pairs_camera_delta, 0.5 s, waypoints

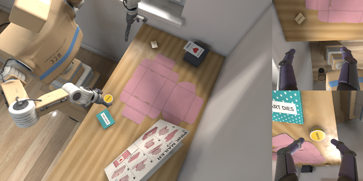R -180 46 1160, 31 9 95, -62 -74 28, 76, tips 0 -47 146, 0 46 146. L -22 -349 1122, -1 35 94, -45 83 -32, 126, tips 0 75 146, 0 -74 147. Base. Camera 1152, 1 -36 -93

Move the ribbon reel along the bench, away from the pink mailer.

R: position x=+7 y=+8 z=+34 rotation rx=+0.4 ry=+0.2 rz=-0.1 grip=+1 thumb thumb_x=+0 thumb_y=+0 thumb_z=+0 index index_x=+0 index_y=+0 index_z=+0 | L: position x=+0 y=+0 z=+0 | base forward=+0 left=+0 turn_left=+0.0
